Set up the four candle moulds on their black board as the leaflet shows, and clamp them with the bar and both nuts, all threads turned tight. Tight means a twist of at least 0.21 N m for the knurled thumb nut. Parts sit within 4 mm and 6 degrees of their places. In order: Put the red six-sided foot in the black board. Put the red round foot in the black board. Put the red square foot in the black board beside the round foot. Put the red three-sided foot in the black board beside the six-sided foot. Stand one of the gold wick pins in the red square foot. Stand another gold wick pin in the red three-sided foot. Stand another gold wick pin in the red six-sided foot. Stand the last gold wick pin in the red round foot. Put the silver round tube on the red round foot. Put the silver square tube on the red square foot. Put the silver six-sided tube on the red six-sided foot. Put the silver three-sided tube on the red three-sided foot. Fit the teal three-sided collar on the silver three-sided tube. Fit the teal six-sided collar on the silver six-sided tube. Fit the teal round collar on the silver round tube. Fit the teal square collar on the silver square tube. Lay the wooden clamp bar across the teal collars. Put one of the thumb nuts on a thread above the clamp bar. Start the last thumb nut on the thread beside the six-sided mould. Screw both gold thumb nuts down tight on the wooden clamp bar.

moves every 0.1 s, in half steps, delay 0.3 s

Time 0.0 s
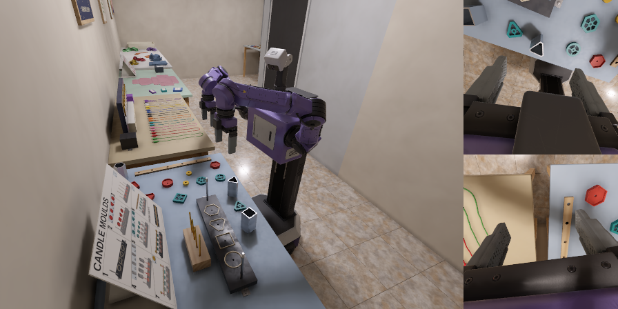C532 R475635549500600500551500414094e487587632 L500616449500600500448500586094e582580454

hold
R500496500 L500496500
R500488500e500488500 L500488500e500488500
R500476500e500476500 L500476500e500476500
R500462500e500460500 L500460500e500460500
R500448500e500450500 L500448500e500450502
R500434500e502442500 L500434500e499442504
R500432500e502440500 L500432500e499440504
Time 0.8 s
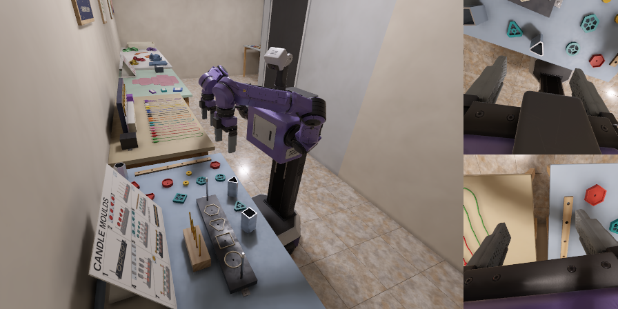C532 R475633549500600500551500414094e487586632 L500615449500600500448500586094e582579454

R500434500e502440500 L500436500e498440502
R500440500e502440500 L500440500e500442500
R500440500e500442500 L500442500e500442500
R500442500e500442500 L500440500e500442500
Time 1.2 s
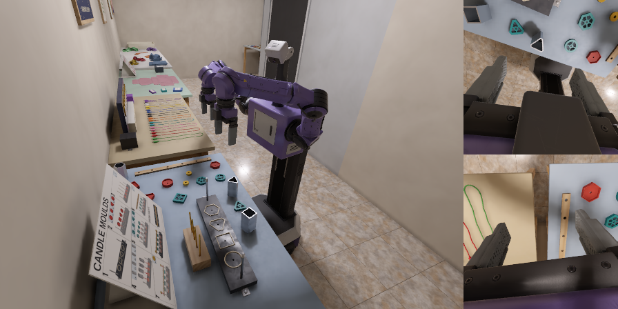C532 R475624549500600500552500414094e487578632 L500606449500600500448500586094e582571454

R500444500e500442500 L500442500e502442500
R500444502e500442500 L500442500e502442500
R502442502e500442500 L500442500e502442500
R502440500e500442500 L502442500e502442500
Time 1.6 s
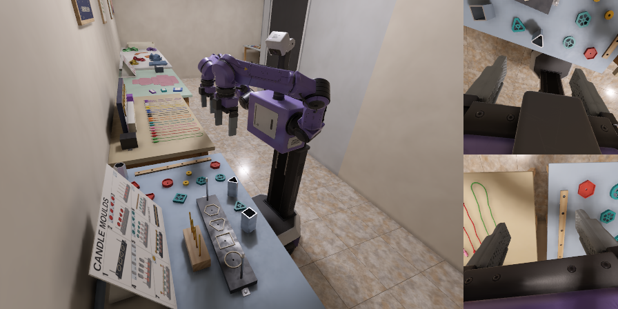C532 R475615549500600500552500414094e487568632 L500596449500600500448500586094e581562455

R500442500e500442500 L502442500e500442500
R500444500e500442500 L500444500e500442500
R500444500e500442500 L500444500e500442500
R500442500e500442500 L500442500e500442500
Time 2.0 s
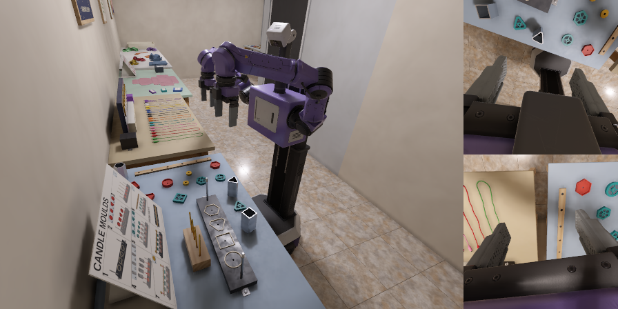C532 R475606549500600500552500414094e487559632 L500587449500600500448500586094e581552455

R500442500e500442500 L500444500e500442500
R500444500e498444500 L500444500e500442500
R500450500e498446500 L500450500e501444496
R500460500e496452501 L500460502e503452493
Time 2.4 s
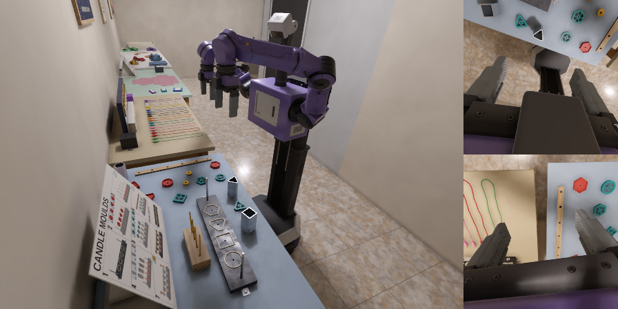C532 R475597549500600500551500414094e488550632 L500578449500600500448500586094e582543455

R500474500e496466501 L500474500e503466493
hold
L500494500
hold
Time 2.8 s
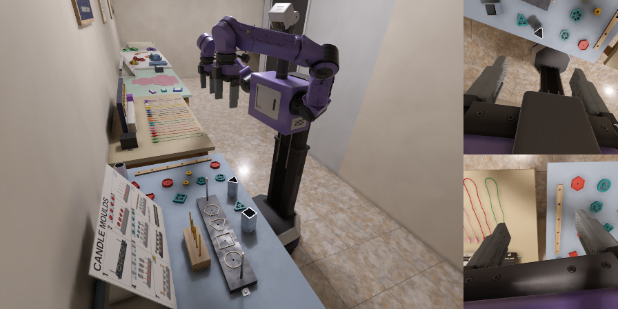C532 R475589549500600500551500414094e487542632 L500570449500600500448500586094e582535454

hold
R503518491e487512494
R507544481500502500496e473522487
R510580466500504500500e461528473
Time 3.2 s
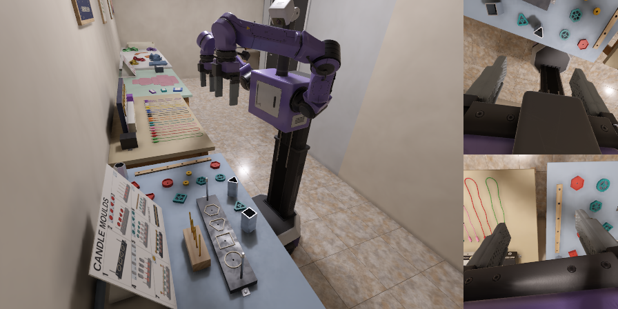C532 R475587549500600500551500414094e487540632 L500569449500600500448500586094e582533454

R514606453500506500497
R517626446500508500500
R520636442500508500500
R522640439498508500500
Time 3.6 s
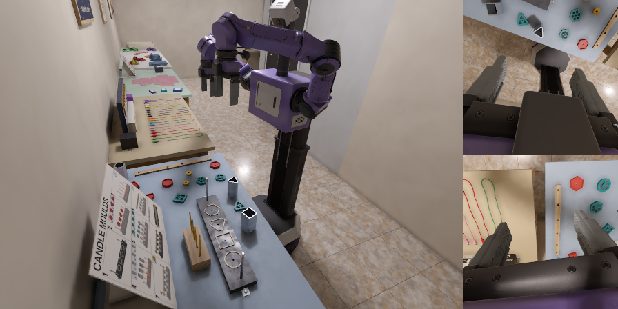C532 R476595546500600500550500414087e484542630 L500569449500600500448500586094e582533454

R522642439498508500495
R521642437498508500500
R519642438498508498497
R519642438498510498500
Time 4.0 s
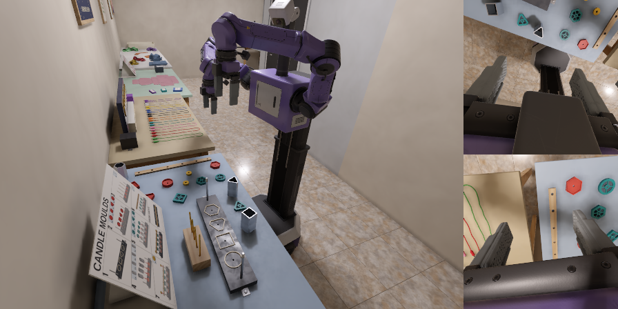C532 R479618536500600501546501411082e475547618 L500569449500600500448500586094e582532454

R519644438498510500500
R521644437498508500500
R522644439498508500495
R520642440498508500500
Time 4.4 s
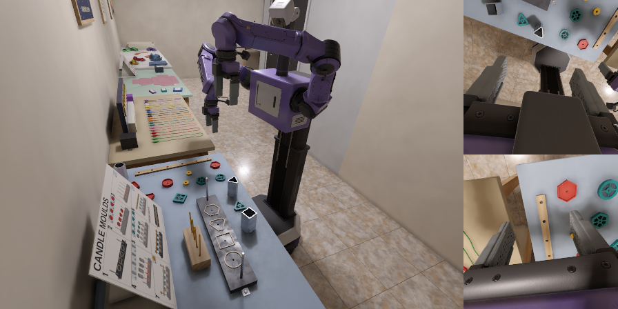C532 R481637527500600501542501409079e470552607 L500569449500600500448500586094e582532454

R518636442498508500500
R515616450498506500500
R513590461
R508556474498504500500
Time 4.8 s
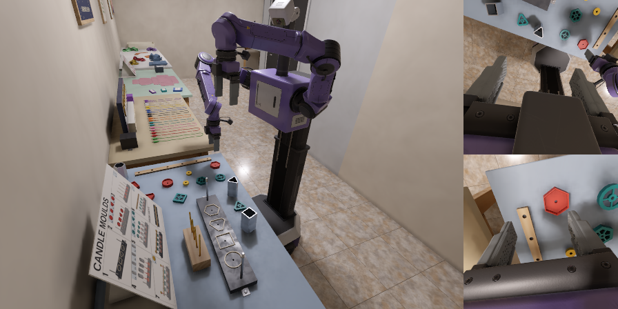C532 R484659518500600501538501408074e467563591 L500569449500600500448500586094e582532454

hold
hold
hold
hold
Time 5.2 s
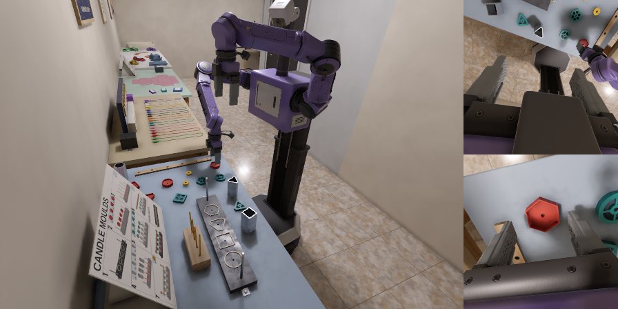C532 R486674512500600501536500407074e467573579 L500569449500600500448500586094e582532454

hold
R500518500
R498534500500498502500
R498544500
R498540500
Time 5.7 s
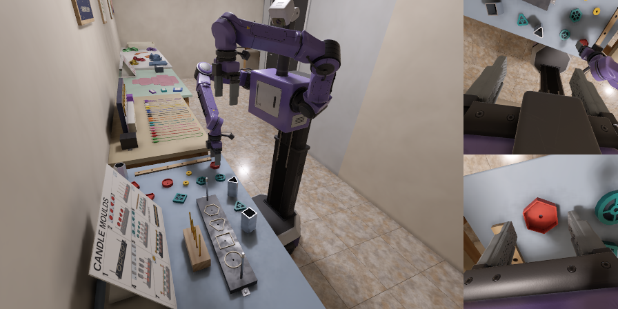C532 R486674511500600500535500406074e467574579 L500569449500600500448500586094e582532454

R500528500498500500500
hold
hold
hold
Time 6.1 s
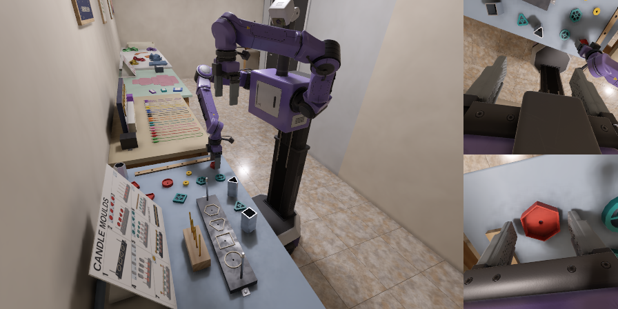C532 R486680511500600500536501407074e467577577 L500569449500600500448500586094e582532454

hold
R500500500500500500472
hold
hold
hold
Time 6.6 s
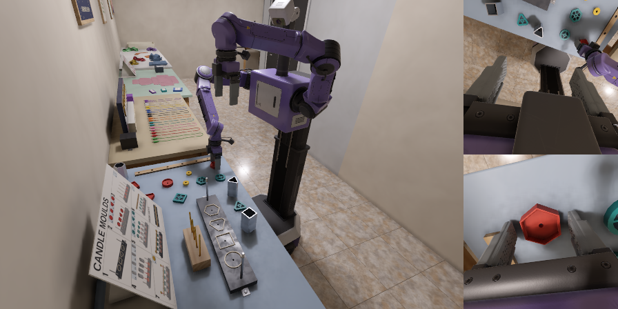C532 R486681511500600500536500407074e467578577 L500569449500600500448500586094e582532454

hold
R500500500500500500494
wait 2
R500478502
R501456504500504500500
R501440514500516500500
R501436526500528500500
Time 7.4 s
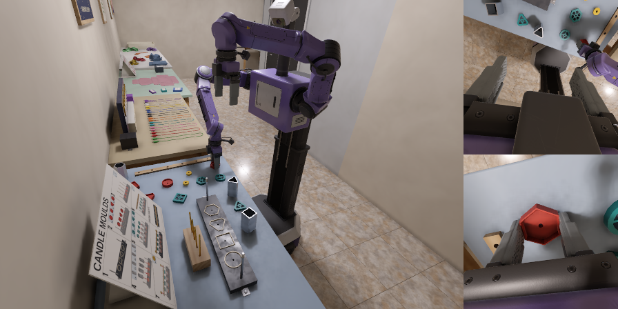C532 R486681511500600500536500407050e467578577 L500569449500600500448500586094e582532454

R501446538502540500500
R500458547502546500500
R501468549502550500500
R501474551500552500500
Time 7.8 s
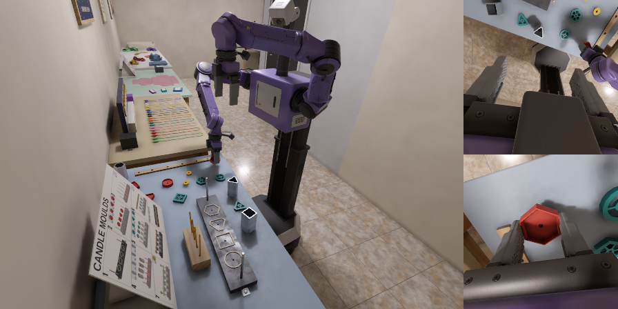C532 R486673514500600499527500404050e466573581 L500569449500600500448500586094e582532454

R501476551500552500500
R501476551500552500500
R501476551500552500500
R501476551500552500500
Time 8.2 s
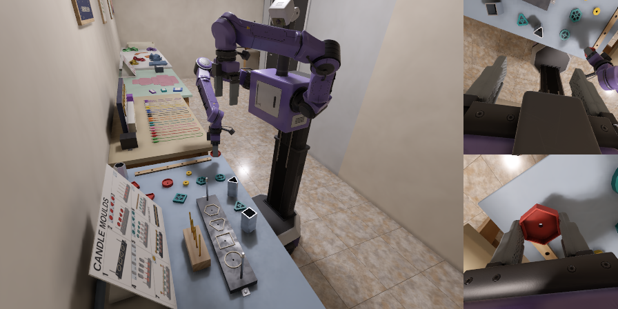C532 R486668521500600500501500400050e465569588 L500569449500600500448500586094e582533454

R501478551500552500500
R501478549502552500500
R503476548502552498500
R503476548502552498500
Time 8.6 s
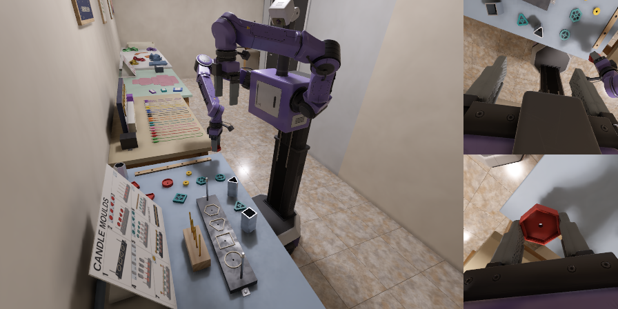C532 R486664529499600500473499404050e465566597 L500569449500600500448500586094e582533454

R501476551500552500500
R501478551500552500500
R501478551500552500500
R502478546500550500500
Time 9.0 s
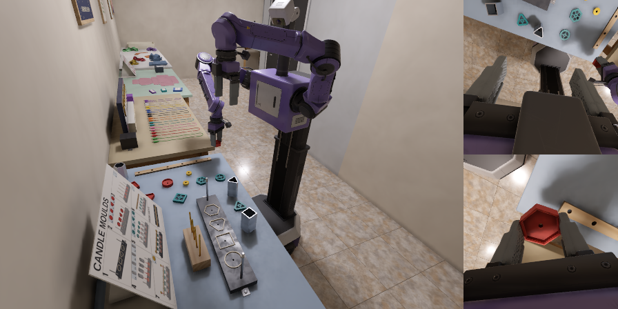C532 R487660538500600500444500417050e465564608 L500569449500600500448500586094e582533454

R501482540500542500500
R501486530502532500500
R502492520502520500500
hold
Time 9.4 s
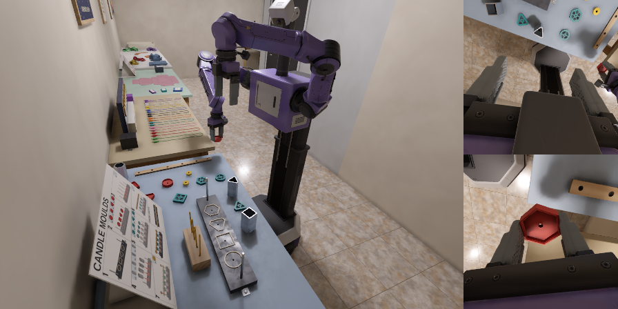C532 R487657544500600499426500433050e466564615 L500569449500600500448500586094e582533454

R501498504
R500498500500502500500
hold
hold
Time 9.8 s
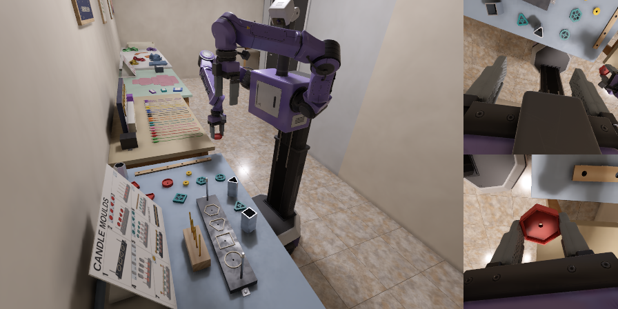C532 R487655547500600500419500442050e467564620 L500569449500600500448500586094e582532454

R500500500
B500500503
B500500509
B500500517
B500500523
L504500497 B500500529
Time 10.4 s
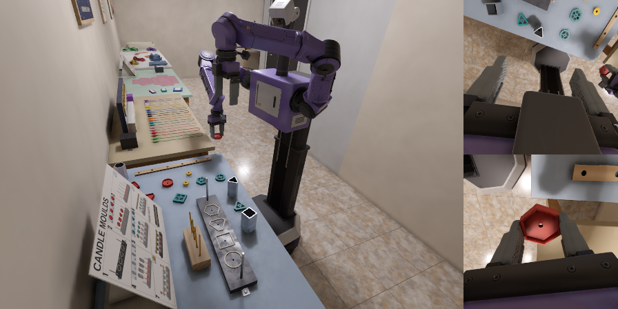C532 R487655547500600500418500442050e467564620 L500569449500600500448500586094e582532454

B500500536
B500500542
B500500547
B500500552
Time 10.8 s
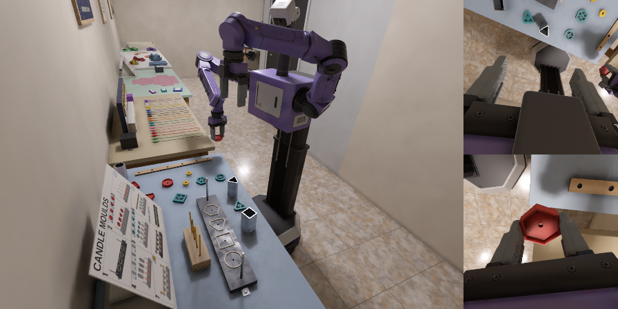C532 R488655541500600500422500437050e463564613 L507569444500600500443500582094e589532454

L502500500 B500500558
R502500498 B500500563
B500500568
B500500571
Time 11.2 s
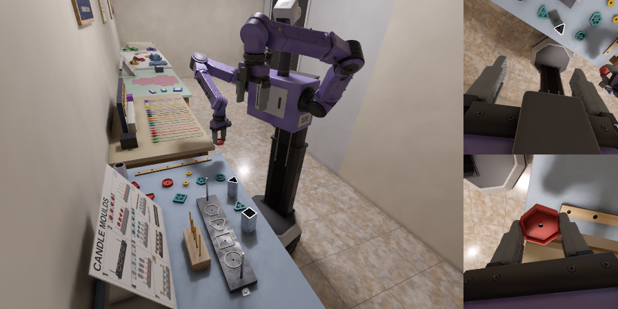C532 R491655529500600500432500427050e457564596 L524569435500600500432500574094e603532456

L502500500 B500500575
B500500578
B500500581
B500500583
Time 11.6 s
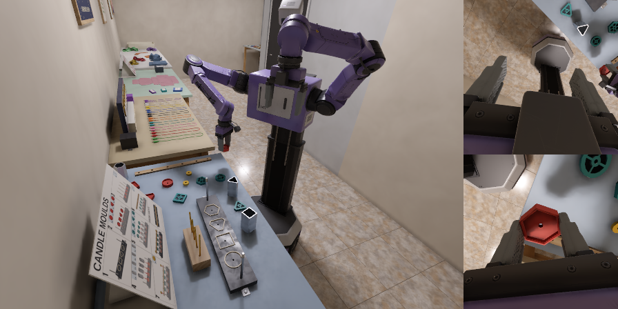C532 R499655512500600500447500415050e453564571 L550569426500600500419500559094e624533463

L502498502 B500500585
B500500586
B500500587
B500500587
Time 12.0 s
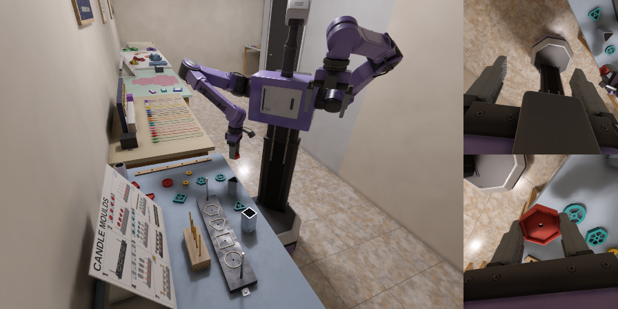C532 R513655494500600500469500405050e454564540 L583569423500600500408500538094e645533476

B500500587
B500500586
L500500500 B500500584
B500500582
